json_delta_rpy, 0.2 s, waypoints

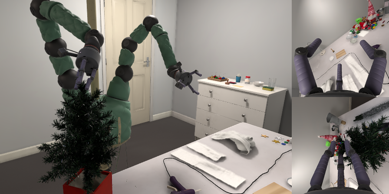R 545 -321 1248, 62 -52 -59, -78 -47 -41, 28. L 535 281 1168, 94 -32 -14, -32 -95 -3, 102. Camera 1256 -610 1413, -75 60 -27, 62 78 2

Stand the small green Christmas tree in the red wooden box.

{"right": {"position": {"x": -1.1, "y": 0.8, "z": -37.3}, "rotation": {"roll": 0.1, "pitch": 0.3, "yaw": 0.1}, "grip": 0.00}, "left": {"rotation": {"roll": 0.0, "pitch": -0.1, "yaw": 0.0}}}
